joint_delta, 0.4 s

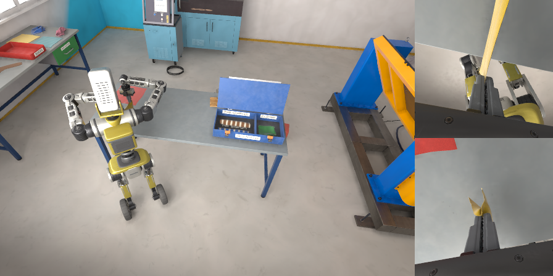R joints 97 44 -82 109 -81 101 103, 409 -166 165, 0 0 -100, -60 -80 1, 2. L joints 101 5 -79 120 -74 95 80, 231 -34 165, 0 0 -100, -59 -80 0, 2. Torso joints 330. Base. Camera -1260 -12 1386, 60 -33 -73, -46 -89 2

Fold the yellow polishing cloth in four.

R500500500500499500499499 L500500500500500500499498 B500500500
